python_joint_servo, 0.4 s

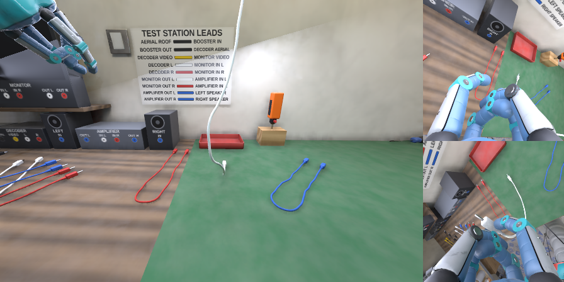R joints 104 41 -49 91 -88 99 75, 473 -54 1225, 35 24 -91, -93 5 -35, 0, tips 0 15 99, 10 0 121, 0 -15 77, -10 0 121. L joints 75 81 -50 129 -104 70 51, 472 244 1098, 62 -23 -75, 70 -26 66, 0, tips 0 -15 100, 15 0 123, 0 15 76, -15 0 123. Torso joints 426. Base. Head 0 20. Camera 170 0 1059, 94 0 -35, 0 -100 0
right.servo_j([1.820, 0.709, -0.859, 1.582, -1.535, 1.736, 1.315])
right.gripper.move(0.000)
right.move_thumb(0.000, 0.015, 0.099)
right.move_index(0.010, 0.000, 0.121)
right.move_middle(0.000, -0.015, 0.077)
right.move_ring(-0.010, 0.000, 0.121)
left.servo_j([1.309, 1.421, -0.876, 2.260, -1.809, 1.222, 0.884])
left.gripper.move(0.000)
left.move_thumb(0.000, -0.015, 0.100)
left.move_index(0.015, 0.000, 0.123)
left.move_middle(0.000, 0.015, 0.076)
left.move_ring(-0.015, 0.000, 0.123)
torso.move(0.426)
base.move(0.000, 0.000, 0.000)
head.move(0.002, 0.352)

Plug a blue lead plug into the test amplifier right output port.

right.servo_j([1.725, 0.668, -0.977, 1.664, -1.443, 1.693, 1.576])
right.move_thumb(0.000, 0.024, 0.085)
right.move_index(-0.007, 0.000, 0.111)
right.move_middle(0.000, -0.017, 0.080)
right.move_ring(0.007, 0.000, 0.111)
left.servo_j([1.308, 1.421, -0.876, 2.260, -1.810, 1.222, 0.885])
left.move_thumb(0.000, -0.023, 0.085)
left.move_middle(0.000, 0.017, 0.079)
